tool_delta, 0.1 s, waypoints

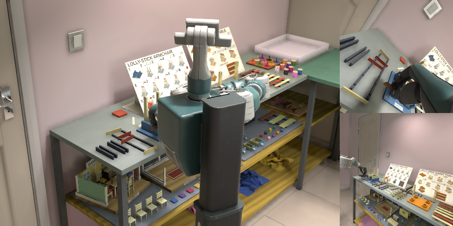R -50 944 1845, -5 97 23, -72 -19 67, 0, tips 14 42 124, 23 54 125, 6 53 125, -10 42 56, -22 42 51. Base. Camera 1037, 0 43 90, 100 -1 0

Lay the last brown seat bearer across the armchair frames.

R453498479502500500500t502517493i499493497m499492496r500499501l501499501 B500500500
